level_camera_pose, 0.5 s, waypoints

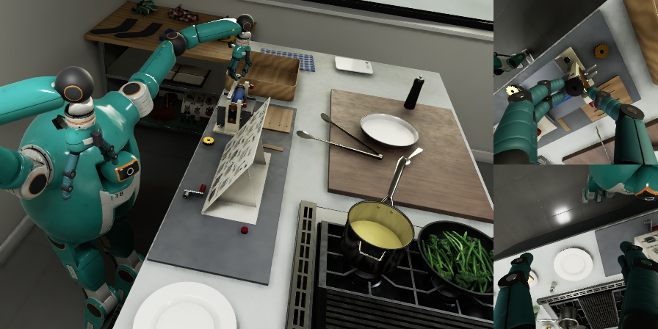R -297 673 761, 0 100 0, 43 0 90, 126, tips 0 -75 146, 12 74 147, -12 74 147. L 57 866 1717, -1 100 0, 74 1 67, 33, tips 0 26 145, 12 -25 146, -12 -25 146. Base. Camera 1078, 6 62 78, 99 -10 0
R426668440500600500543500590126t500500500i500500500m500500500 L514717679499600500574501567033t500500500i500500500m500500500 B500500500

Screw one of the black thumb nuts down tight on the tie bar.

L513717680499600501574500568019t500493498i500505499m500505499
